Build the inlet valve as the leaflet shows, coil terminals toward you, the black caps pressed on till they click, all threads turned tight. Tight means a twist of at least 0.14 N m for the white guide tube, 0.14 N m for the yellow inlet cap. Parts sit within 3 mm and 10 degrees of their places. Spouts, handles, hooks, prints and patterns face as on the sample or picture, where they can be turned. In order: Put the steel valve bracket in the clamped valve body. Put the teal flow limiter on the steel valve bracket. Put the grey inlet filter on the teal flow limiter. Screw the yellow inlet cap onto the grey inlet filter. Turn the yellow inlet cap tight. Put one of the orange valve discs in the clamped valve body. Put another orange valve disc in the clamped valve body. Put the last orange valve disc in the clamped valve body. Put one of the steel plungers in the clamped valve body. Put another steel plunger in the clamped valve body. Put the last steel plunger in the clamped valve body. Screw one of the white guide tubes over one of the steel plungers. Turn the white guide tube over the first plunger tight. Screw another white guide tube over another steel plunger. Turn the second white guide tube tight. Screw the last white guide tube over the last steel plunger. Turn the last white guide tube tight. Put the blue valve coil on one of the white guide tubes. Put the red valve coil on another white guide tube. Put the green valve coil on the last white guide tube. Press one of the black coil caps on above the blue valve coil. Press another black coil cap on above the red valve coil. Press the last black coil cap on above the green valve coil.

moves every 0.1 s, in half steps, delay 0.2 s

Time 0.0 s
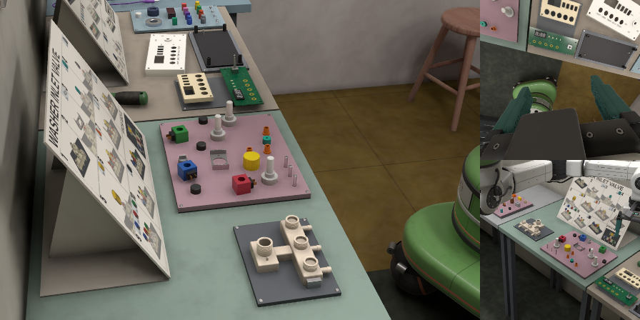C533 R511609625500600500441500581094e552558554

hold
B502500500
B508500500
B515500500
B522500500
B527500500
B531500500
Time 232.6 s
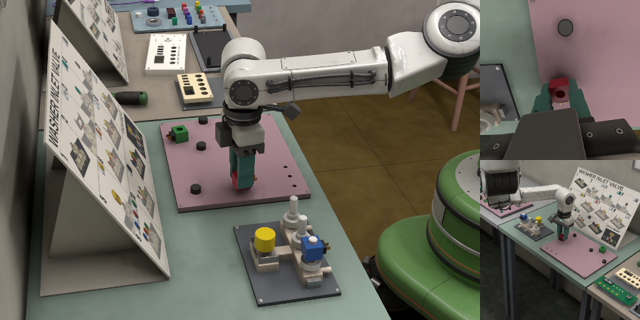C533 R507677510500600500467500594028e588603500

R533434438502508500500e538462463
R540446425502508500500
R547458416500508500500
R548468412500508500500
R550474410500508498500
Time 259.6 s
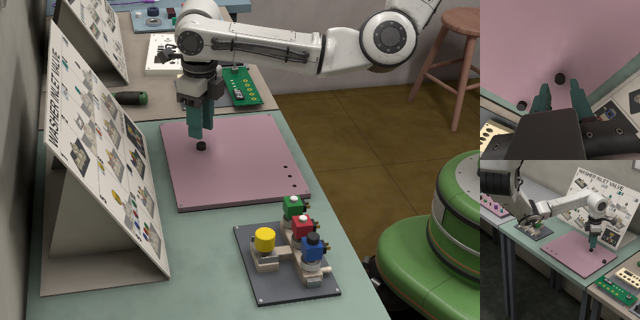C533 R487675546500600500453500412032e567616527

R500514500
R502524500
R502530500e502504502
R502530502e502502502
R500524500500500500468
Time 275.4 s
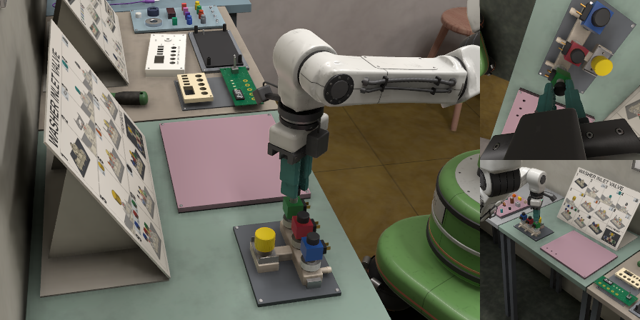C533 R528663480500600500435500424019e607612503

hold
R500500500
R500502500
R500506500
R500508500
R500510502
R500510502
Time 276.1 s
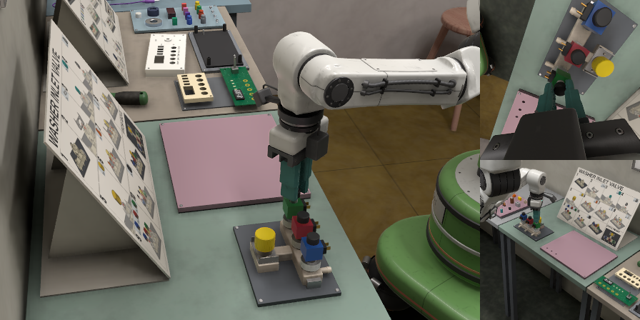C533 R528664480500600500435500424019e607612504

R500508500
R500508500
hold
hold
R500500500
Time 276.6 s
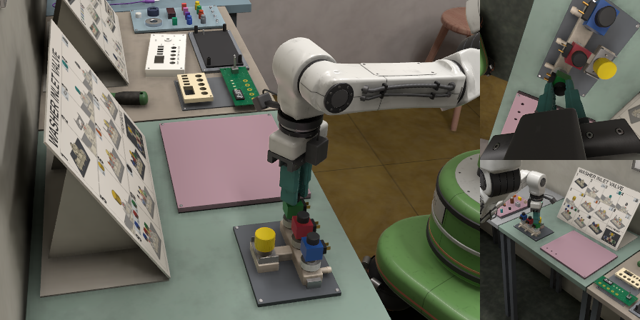C533 R528665480500600500435500424019e607613504

hold
hold
hold
R500500500500500500510
R500500500500500500506
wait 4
R500496500
R500490500
R500484502
R500482502
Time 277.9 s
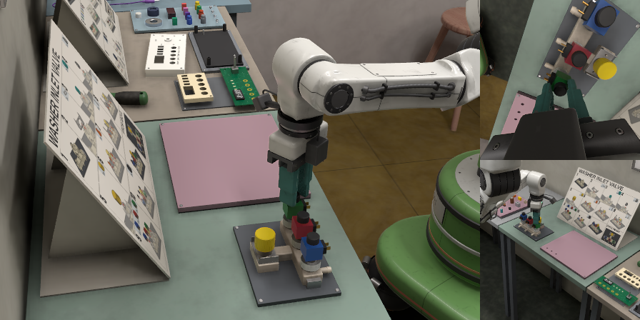C533 R528665480500600500435500424025e607613504

R500484500500500500475
R500488500
R500494500
hold
R500502500
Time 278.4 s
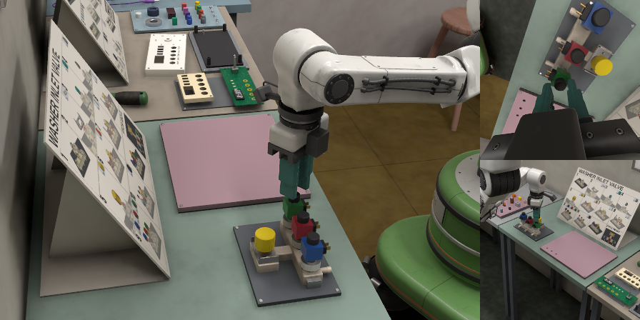C533 R528662480500600500435500424025e607612503

R500504500
R500506500
R500506500
R500508502
R500510502
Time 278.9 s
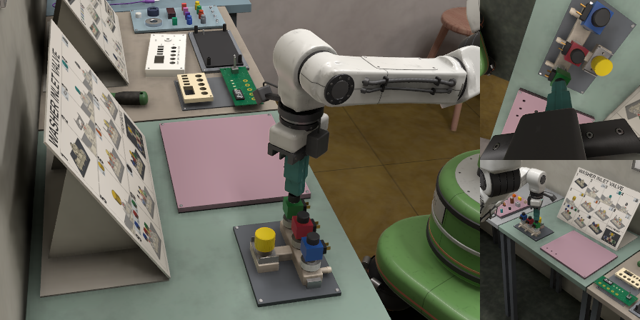C533 R528663480500600500435500424000e607612504

R500510500
R500512500
R502518500
R502522500
R502522500
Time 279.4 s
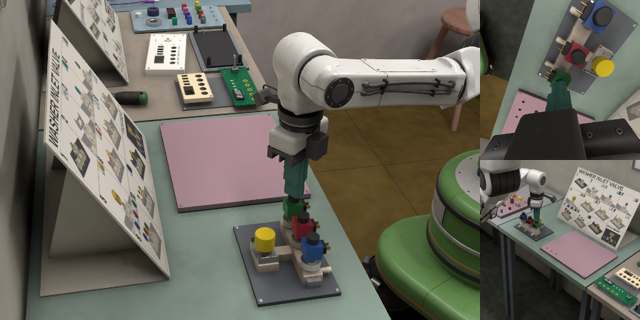C533 R528664480500600500435500424000e607613504

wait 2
R500510500
R500498500
R502488500
R502476500
R502458500e504484485
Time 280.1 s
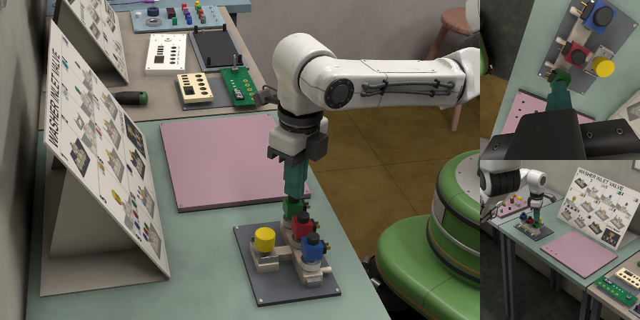C533 R528663480500600500435500424000e607613504

R506442501500500500540e506478481
R523428503500500500540e521472473
R537424508500500500540e540458463
R547438509500500500540e552452462
R548458511500500500540e553454468
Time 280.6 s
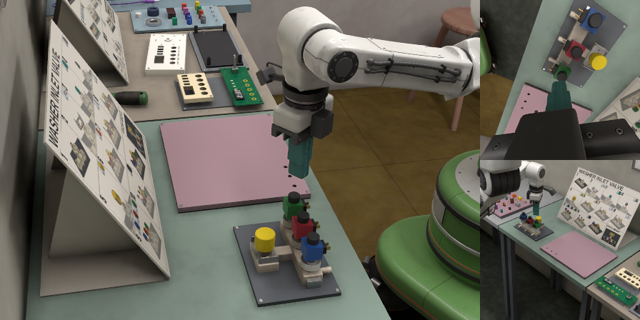C533 R531650480500600500435500424000e611606498

R537476510502500500540e540466479
R523486505502500498540e525478487
R510494503502500500538e509490493
hold
R500500500500500500500
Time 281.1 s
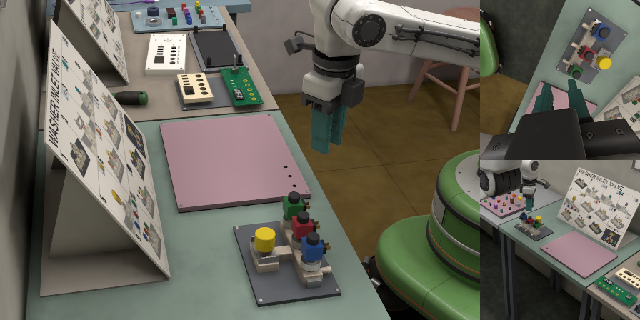C533 R540641482500600500435500424035e621599493

hold
hold
hold
hold
hold
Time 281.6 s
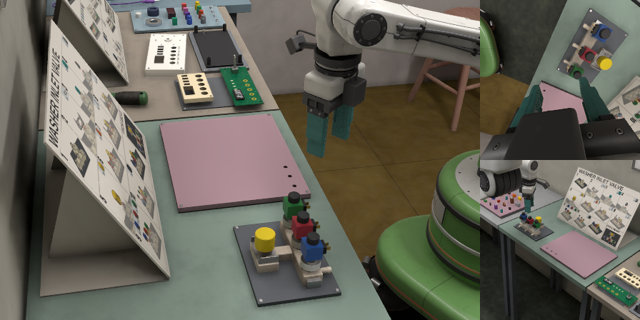C533 R540641482500600500435500424060e621599493

hold
hold
hold
hold
hold
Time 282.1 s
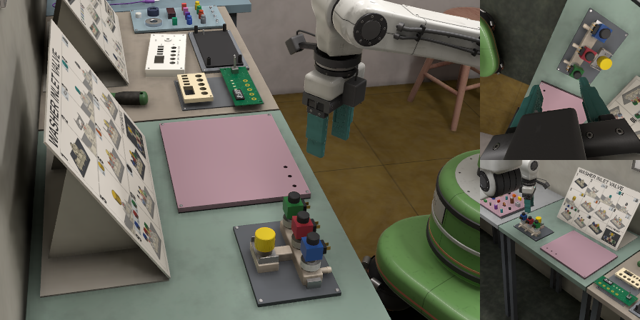C533 R540641482500600500435500424060e621599493

hold
hold
hold
hold
hold
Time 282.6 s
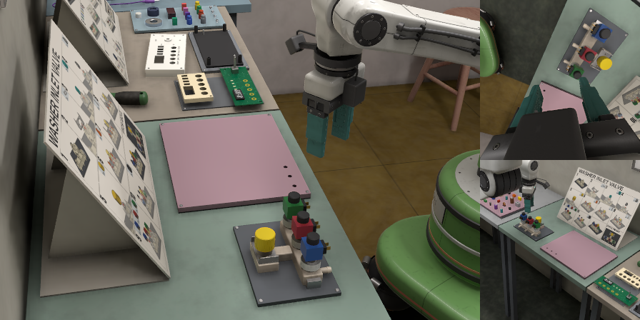C533 R540641482500600500435500424060e621599493

done
